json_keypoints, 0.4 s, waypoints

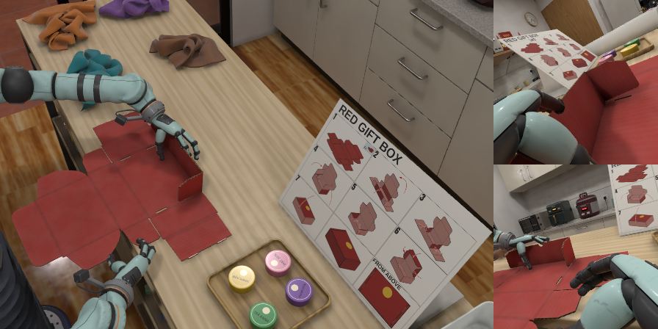R 415 -218 900, 4 90 -43, 100 -1 7, 52, tips 13 6 104, 18 71 105, 3 72 105. L 636 1 878, -6 -48 -88, -58 73 -36, 80, tips 18 8 102, 17 -79 107, 4 -90 105. Base. Camera 306 -921 1897, 34 59 -74, 87 -50 0
{"right": {"points": [410.2, -326.0, 951.9, 379.1, -217.3, 897.7, 451.4, -218.2, 903.0], "thumb": [12.7, 6.5, 104.5], "index": [18.3, 71.3, 105.2], "middle": [3.3, 71.8, 104.8]}, "left": {"points": [643.1, 58.1, 982.9, 606.9, 37.4, 859.9, 664.7, -35.4, 895.4], "thumb": [17.9, 7.6, 102.2], "index": [17.3, -79.0, 106.6], "middle": [3.8, -90.1, 105.1]}, "base": [0.0, 0.0, 0.000]}

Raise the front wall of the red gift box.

{"right": {"points": [328.5, -318.6, 865.5, 325.1, -194.6, 846.7, 395.4, -214.1, 847.1], "thumb": [12.4, 6.3, 104.5], "index": [17.7, 72.0, 105.8]}, "left": {"points": [639.9, 58.4, 970.9, 606.4, 35.0, 848.0, 662.0, -35.9, 885.0], "thumb": [10.8, 5.6, 102.2], "index": [18.3, -79.0, 106.6], "middle": [3.9, -90.0, 105.1]}, "base": [0.2, -0.1, 0.000]}
